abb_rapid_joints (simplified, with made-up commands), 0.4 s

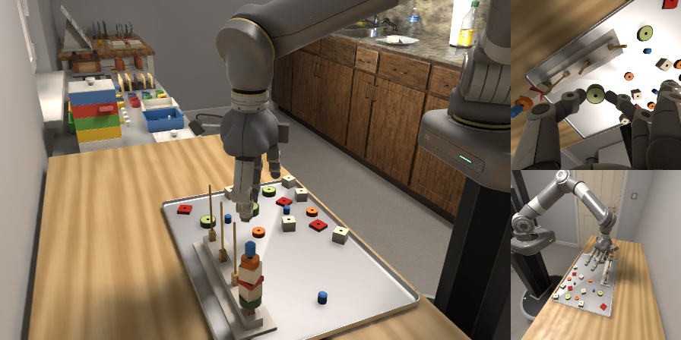R joints -55 50 -65 100 29 76 67, 609 90 149, 1 0 -100, -42 -91 0, 31, tips 0 -29 175, 30 114 166, 0 26 178, -30 116 164. Torso joints 747. Base. Camera 754 709 519, -22 -87 -44, -97 24 1
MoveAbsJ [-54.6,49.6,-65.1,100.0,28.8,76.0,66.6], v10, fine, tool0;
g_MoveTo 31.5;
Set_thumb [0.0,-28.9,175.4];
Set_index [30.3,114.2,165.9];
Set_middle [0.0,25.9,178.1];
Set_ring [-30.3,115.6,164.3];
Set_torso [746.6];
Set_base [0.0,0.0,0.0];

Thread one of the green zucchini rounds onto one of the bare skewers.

MoveAbsJ [-58.4,53.2,-73.3,91.0,25.3,90.7,93.3], v200, fine, tool0;
g_MoveTo 16.8;
Set_thumb [0.0,-26.4,174.6];
Set_index [30.3,117.0,163.7];
Set_middle [0.0,21.8,176.3];
Set_ring [-30.3,110.6,167.3];
